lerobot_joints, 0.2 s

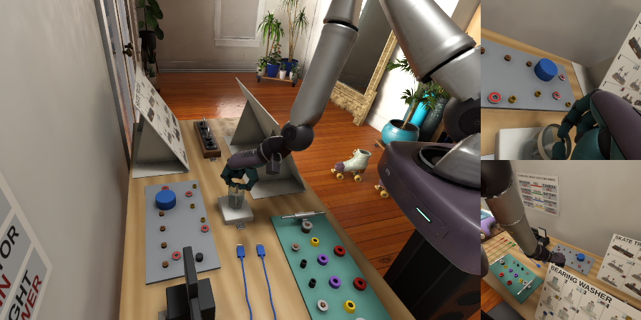R joints 54 56 27 124 8 -38 -36, 452 -179 91, 8 -6 -100, 94 -33 9, 1, tips 18 33 107, 19 54 108, 6 45 62, -10 43 56, -22 42 51. Torso joints 803. Base. Camera 497 379 562, -7 -83 -56, -100 3 8
{"j1.pos": 54.2, "j2.pos": 56.4, "j3.pos": 26.7, "j4.pos": 124.4, "j5.pos": 8.4, "j6.pos": -38.3, "j7.pos": -36.1, "grip.pos": 1, "thumb_x.pos": 17.6, "thumb_y.pos": 33.3, "thumb_z.pos": 106.6, "index_x.pos": 18.7, "index_y.pos": 54.3, "index_z.pos": 108.4, "middle_x.pos": 6.2, "middle_y.pos": 44.9, "middle_z.pos": 62.3, "ring_x.pos": -10.3, "ring_y.pos": 42.7, "ring_z.pos": 55.9, "little_x.pos": -21.8, "little_y.pos": 41.6, "little_z.pos": 51.2, "t1.pos": 803.0, "forward.pos": 0.0, "left.pos": 0.0, "turn_left.pos": 0.0}

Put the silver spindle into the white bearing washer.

{"j1.pos": 52.7, "j2.pos": 54.3, "j3.pos": 27.6, "j4.pos": 124.5, "j5.pos": 11.1, "j6.pos": -36.7, "j7.pos": -36.4, "grip.pos": 18, "thumb_x.pos": 16.6, "thumb_y.pos": 18.3, "thumb_z.pos": 106.6, "index_x.pos": 16.7, "index_y.pos": 73.3, "index_z.pos": 107.4, "middle_x.pos": 6.2, "middle_y.pos": 43.9, "middle_z.pos": 67.3, "ring_x.pos": -10.3, "ring_y.pos": 40.7, "ring_z.pos": 59.8, "little_x.pos": -21.8, "little_y.pos": 40.6, "little_z.pos": 52.2, "t1.pos": 802.8, "forward.pos": -0.1, "left.pos": 0.0, "turn_left.pos": 0.0}
